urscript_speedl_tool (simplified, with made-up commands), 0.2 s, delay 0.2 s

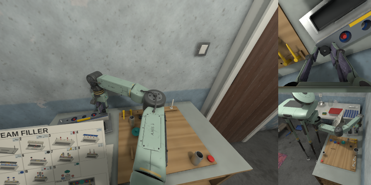R -252 483 504, 0 100 0, -97 0 24, 37. Base. Head -9 34. Camera 1362, 0 55 83, 100 0 0

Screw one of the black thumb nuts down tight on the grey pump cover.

speedl(in_tool([0.000, 0.000, 0.000, 0.00, 0.01, -2.11]), a=5)
rq_move(176)
set_base([0.000, 0.000, 0.00])
set_head([0.00, 0.00])
